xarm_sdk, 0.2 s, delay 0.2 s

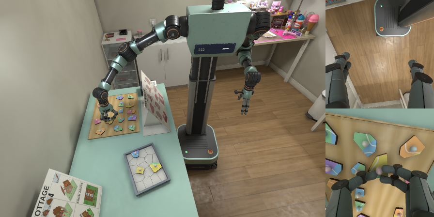R 271 -691 61, -1 0 -100, 35 -94 0, 5, tips 0 -13 129, 12 12 131, -12 7 130. L 172 242 85, 0 -3 -100, -100 7 0, 126, tips 0 75 145, 12 -74 147, -12 -74 147. Base. Camera 1074 -250 930, -72 -6 -69, -3 100 -5
right.set_servo_cartesian([270.6, -691.1, 61.0, -179.9, 0.3, 20.7])
right.set_gripper_position(36)
right.move_thumb(0.0, -13.2, 129.4)
right.move_index(11.5, 11.7, 131.2)
right.move_middle(-11.5, 6.7, 129.6)
left.set_servo_cartesian([172.4, 242.1, 85.2, 179.9, -1.8, -93.9])
left.set_gripper_position(850)
left.move_thumb(0.0, 75.1, 145.4)
left.move_index(11.5, -74.1, 146.5)
left.move_middle(-11.5, -74.1, 146.5)
base.move(0.0, 0.0, 0.0)

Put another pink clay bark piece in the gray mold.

right.set_servo_cartesian([352.5, -654.3, 61.1, -180.0, 0.1, 9.8])
right.set_gripper_position(0)
right.move_thumb(0.0, -10.6, 127.9)
right.move_index(11.5, 7.8, 129.4)
right.move_middle(-11.5, 7.1, 129.4)
left.set_servo_cartesian([172.6, 242.2, 85.0, 179.9, -1.8, -93.9])
base.move(-0.1, 0.0, 0.0)
